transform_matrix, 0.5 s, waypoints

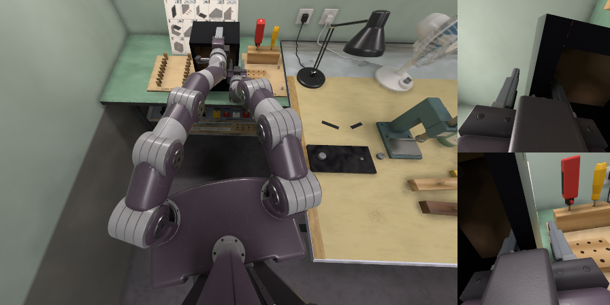R 769 -195 940, 98 -20 0, -20 -98 0, 48. L 785 -115 1071, 98 -21 0, 0 0 -100, 48. Base. Camera 4 -12 1548, 41 -7 -91, -18 -98 0
right matrix: 0.000 -0.204 0.979 0.769 -0.003 -0.979 -0.204 -0.195 1.000 -0.003 0.000 0.940; gripper: 0.048
left matrix: -0.213 0.000 0.977 0.785 -0.977 -0.002 -0.213 -0.115 0.002 -1.000 0.001 1.071; gripper: 0.048
base: 0.000 0.000 0.000

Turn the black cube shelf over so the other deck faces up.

right matrix: 0.001 -0.204 0.979 0.769 -0.003 -0.979 -0.204 -0.195 1.000 -0.003 -0.002 0.940; gripper: 0.008
left matrix: -0.222 0.011 0.975 0.785 -0.975 0.002 -0.222 -0.115 -0.005 -1.000 0.011 1.071; gripper: 0.008
base: 0.000 0.000 0.001
